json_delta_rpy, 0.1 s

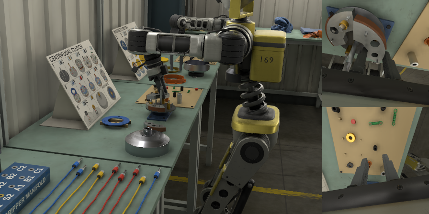R 339 -280 138, 0 0 -100, -94 -35 0, 31. L 335 -53 75, -34 -1 -94, 2 -100 0, 33. Base. Camera -89 1574 560, 25 -92 -31, -96 -27 3

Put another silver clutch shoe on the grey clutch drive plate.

{"left": {"position": {"x": -0.7, "y": 0.5, "z": -1.7}, "grip": 0.21}}
